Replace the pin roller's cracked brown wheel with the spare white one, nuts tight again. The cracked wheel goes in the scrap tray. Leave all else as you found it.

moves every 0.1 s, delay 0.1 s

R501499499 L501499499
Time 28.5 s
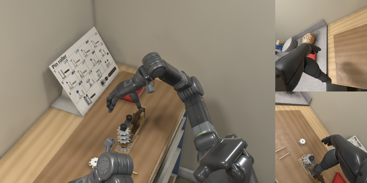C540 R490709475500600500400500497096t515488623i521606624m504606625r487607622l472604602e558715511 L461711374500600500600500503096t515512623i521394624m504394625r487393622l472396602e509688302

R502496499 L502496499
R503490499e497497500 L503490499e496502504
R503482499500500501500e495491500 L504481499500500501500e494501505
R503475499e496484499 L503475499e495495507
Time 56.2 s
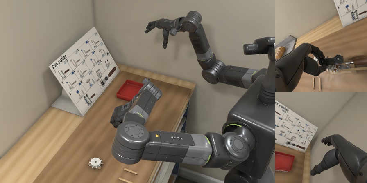C540 R523694583470592524427462557096t515488623i521606624m504606625r487607622l472604602e595726560 L487738480500600501600500504020t516470624i524435625m506436625r490458556l478458551e496674404

L501499499499445500500e508482549
L501498499499444500500e512478544
L500498498500444500500e513482539
L500498498500446500500e510490530
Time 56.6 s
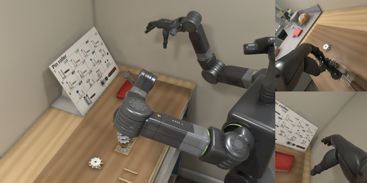C540 R523694583470592524427462557096t515488623i521606624m504606625r487607622l472604602e595726560 L487738480500600500569500572020t516470624i524435625m506436625r490458556l478458551e499668424

L500499498500453500500e509493524
L500499498500465500500e511488519
L500498498501481500500
L500498498501493500500
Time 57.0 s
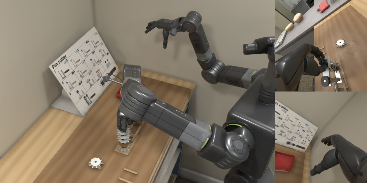C540 R523694583470592524427462557096t515488623i521606624m504606625r487607622l472604602e595726560 L487738480500600499511501599020t515471624i524435625m506436625r490458556l478458551e503663434

hold
hold
L501499499500500500500
hold
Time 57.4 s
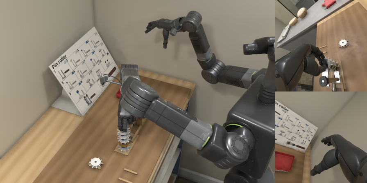C540 R523694583470592524427462557096t515488623i521606624m504606625r487607622l472604602e595726560 L487738480500600500504500600020t515471624i524435625m506436625r490458556l478458551e503662435

hold
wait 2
L500499499500501500500t501493498i499504499m500502499
Lt499500500i500501500m500501500
L500499499500502500500t500501500i500499500m500499500
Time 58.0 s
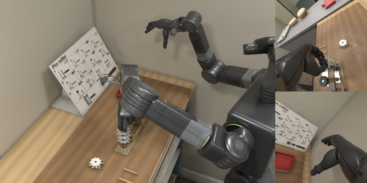C540 R523694583470592524427462557096t515488623i521606624m504606625r487607622l472604602e595726560 L487738480500600500505500600021t515471624i524435625m506436625r490458556l478458551e503662435

L501498499500504500500t500501500i500498500m500498500
L501499499501515500500t500501500i500497500m500497500
L501499499500528500500t500502500i500497500m500497500
L501499499500542500500t500503500i500497500m500497500
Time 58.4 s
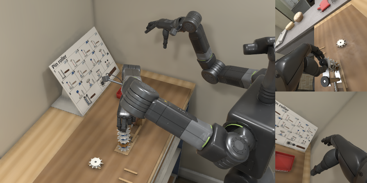C540 R523694583470592524427462557096t515488623i521606624m504606625r487607622l472604602e595726560 L487738480500600500519500598025t515473624i524433625m506433625r490458556l478458551e504662434

L501499499500550500500e501488479
L501498499500554500500t500502500m500498500r500501502l500501502
L501499499500555500500i500499500r500501504l500501503e493501462
L501499500500555500500t500501500i500499500m500498500l501503504e489511453
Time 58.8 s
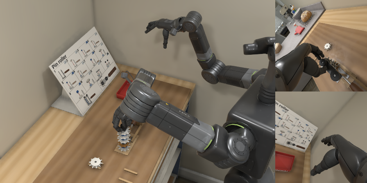C540 R523694583470592524427462557096t515488623i521606624m504606625r487607622l472604602e595726560 L487737480500600500578500563030t515476624i524430625m506431625r490459557l478459552e504658426

L501499499500555500500r500501506l501501505e488521447
L500499499501554500500
L501499499501555500500r500500504l500500503
L501499499501555500500r500500502
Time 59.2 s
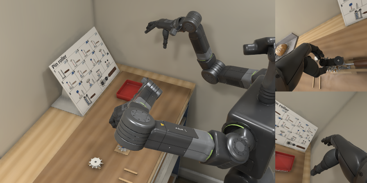C540 R523694582470592524427462557096t515488623i521606624m504606625r487607622l472604602e595726560 L487738480500600500599500490032t515476624i524430625m506429625r490460564l479460557e500664405

L501499499500554500500r500500502l500500502
L500499499500551501500
L500499500501546500500
L500499500501543499500
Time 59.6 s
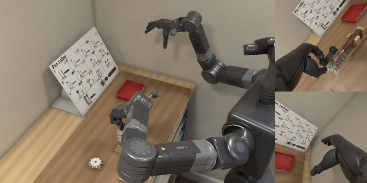C540 R523694582470592524427461557096t515488623i521606624m504606625r487607622l472604602e595726560 L487738479499600499566500425032t515477624i524430625m506429625r490460566l478461559e501673385

L500499501501540499500
L501499501501539500500e498517495
L501499500500540500500e495521500
L501499499500542500500
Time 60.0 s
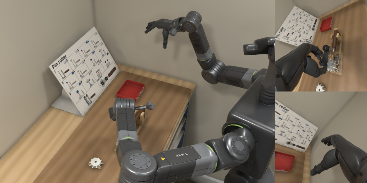C540 R523694582470592524427462557096t515488623i521606624m504606625r487607622l472604602e595726560 L487738480499600500515500401032t515477624i524430625m506429625r490460566l478461559e502680379

L501499500500544500500
L501498501500548500500
L501499501500553500500
L501499501500555500500e487505544
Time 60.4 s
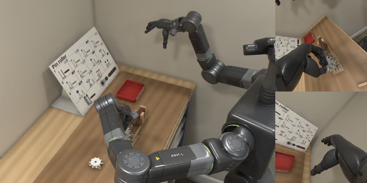C540 R523694582470592524427461557096t515488623i521606624m504606625r487607622l472604602e595726560 L487737479499600500453499412032t515477624i524430625m506429625r490460566l478461559e498686385

L502499500500556500500
L502498500500556500500e492499553
L502500500499553500500
L501499500499547501500
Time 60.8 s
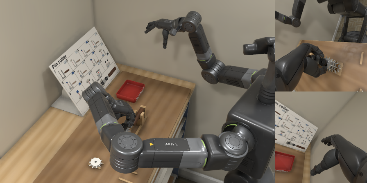C540 R523694582470592524427462557096t515488623i521606624m504606625r487607622l472604602e595726560 L487737479500600501405501470032t515477624i524430625m506429625r490460566l478461559e494688403

L501499500499537501500
L501499500499521501500e501497520
L501499499499508501500
hold
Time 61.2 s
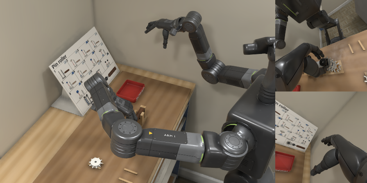C540 R523694583470592524427462557096t515488623i521606624m504606625r487607622l472604602e595726560 L487738480500600500401500513032t515477624i524430625m506429625r490460566l478461559e493688417

hold
hold
L502499501t500494500i500506500m500505500
L502499501500499500500t500489500i500511500m500511500
L502499500500498500500
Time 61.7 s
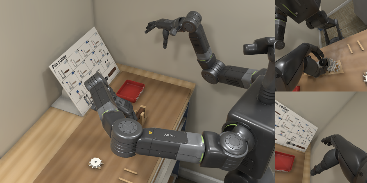C540 R523694582470592524427462557096t515488623i521606624m504606625r487607622l472604602e595726560 L487737480500600500401500513031t515476624i524430625m506430625r490460566l478461559e493687417

L501499500500496500500t501497499i500501499m500500499
L501499500500485501500t501491497i499502498m500499499r500500498l501500498
L501500499500472501500t502485495i498505498m500502498r500500497
L501499499500458500500t502486496i498506498m500504498l501500497e500500462
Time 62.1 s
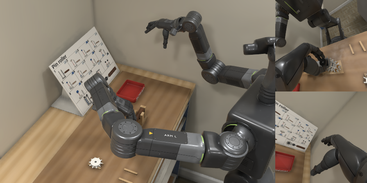C540 R523694583470592524427462557096t515488623i521606624m504606625r487607622l472604602e595726560 L487737480499600500400499504022t515471624i524435625m506435624r490460566l479461559e493687415

L501499499501450500500t502492498m500504499r500500497
L502498499501445500500t503491498i499507498r500500497l501500498e507497450
L502499500501445500500t503489497i499508498m500504499l500500498
L502499500501445500500t503487496m500505498r500500497l500500498
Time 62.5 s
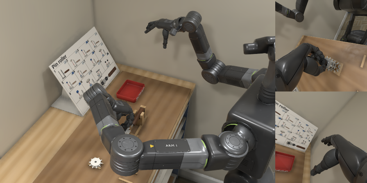C540 R523694582470592524427462557096t515488623i521606624m504606625r487607622l472604602e595726560 L487738480499600499419499442020t514470624i523435625m506436624r490460562l479460556e495687398

L501498500501446500500t503486496i499508498l500500498e514490460
L502498500501450500500r500499497l500499498
L502498501501455501500l500499498e511485479
L502498501500459501500
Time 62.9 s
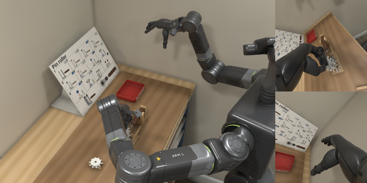C540 R523694582470592524427462557096t515488623i521606624m504606625r487607622l472604602e595726560 L487738479500600500480500402019t514470624i524435625m507436624r490460559l479460553e500684382

L502498501500461500500t504486496r500499498l500499498
L502499501500461500500e501496499
L502499501500459501500e496505507
L501499501500455501500r500498499
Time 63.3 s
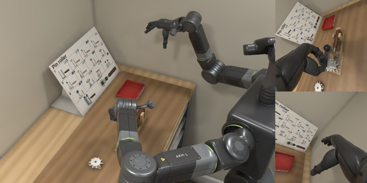C540 R523694582470592524427462557096t515488623i521606624m504606625r487607622l472604602e595726560 L487738479501600500535500406019t514470624i524435625m507436624r490459557l478459551e502680379

L501498501500451501500
L501498501499448501500
L501498501499446501500e490483549
L501499501499445501500
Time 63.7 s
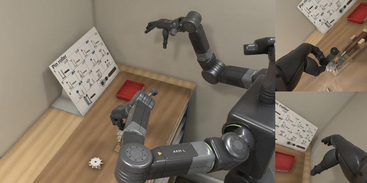C540 R523694582470592524427462557096t515488623i521606624m504606625r487607622l472604602e595726560 L487737479501600500586500448019t514470624i524435625m507436624r490457556l478459551e499679388

L501498501499444501500e495486558
L501498501499445501500
L501499501498445501500e503486555
L501499500498445500500e509478551
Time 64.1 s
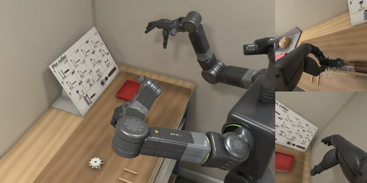C540 R523694582470592524427462557096t515488623i521606624m504606625r487607622l472604602e595726560 L487737480500600501597500523019t514470624i524435625m507436624r490457556l478459551e496674409

L501498500499445500500t505486496e513477547
L501498500499443500500e513483541
L501498499499446500500e513486534
L501498499499454500500e510492526
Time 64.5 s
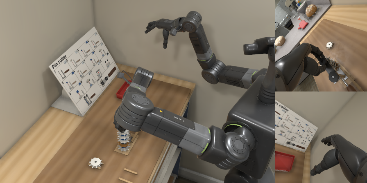C540 R523694583470592524427462557096t515488623i521606624m504606625r487607622l472604602e595726560 L488737480500600501553500585019t514470624i524435625m507436624r490457556l478459551e500666427

L500498499499464500500e510491520
L500498499500480500500
L500498499500493500500
Lt504487497m499504499
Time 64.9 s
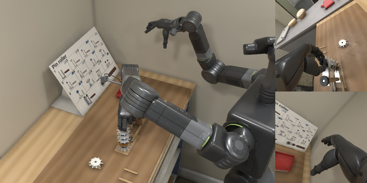C540 R523694583470592524427461557096t515488623i521606624m504606625r487607622l472604602e595726560 L487737480499600500505500600019t515470624i524435625m507436624r490457556l478459551e504662435

Lt504490498i499506499m499502500r499500500
Lm499503499
Lt501495499i500503500m500501500
L501499499500501500500t499500500i500500499m501500500r501500500
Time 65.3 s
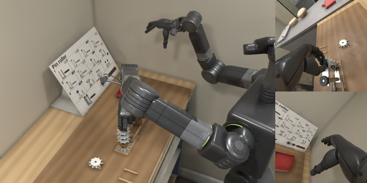C540 R523694583470592524427461557096t515488623i521606624m504606625r487607622l472604602e595726560 L488737480500600500504500600020t515470624i524435626m506436624r490457556l478459551e504662435

Lt500501500i500499500m501499500r501500500
L501499499500502500500t500501499i500498499m501498499
L500499499500511500500t500502500i500498500m500497500e502495499
L500499499500525500500t500503500i500496500m500495500
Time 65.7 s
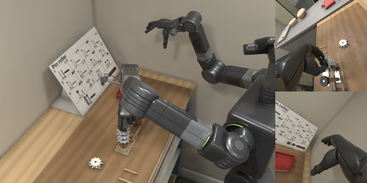C540 R523694583470592524427462557096t515488623i521606624m504606625r487607622l472604602e595726560 L488737480500600500506500600023t515472624i524434625m507435624r491457556l478459551e504662435

L501499499500539500500t500503500i500497500
L502499499500548500500t500503500r500500501l500500501e501489481
L501498499500553500500r499500503l500501503
L501499499500554500500r499501503l501503504e493500464
